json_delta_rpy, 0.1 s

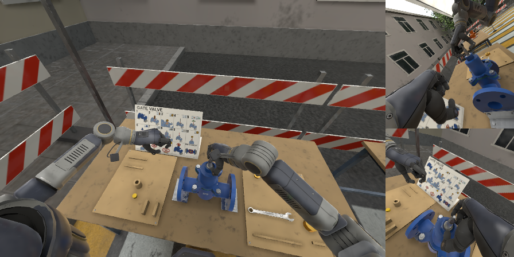R 428 1 1015, -11 32 -94, 95 32 0, 24, tips 16 20 107, 16 73 108, 6 44 74, -10 41 66, -21 39 60. L 478 202 998, 17 -42 -89, -33 83 -45, 13, tips 18 -27 107, 17 -67 107, 6 -43 74, -10 -40 66, -22 -39 59. Base. Camera 113 15 1515, 70 12 -70, 17 -99 0

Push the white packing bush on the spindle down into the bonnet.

{"right": {"position": {"x": 0.8, "y": -0.5, "z": 2.3}, "rotation": {"roll": -0.1, "pitch": 0.1, "yaw": 6.1}, "grip": 0.24}}
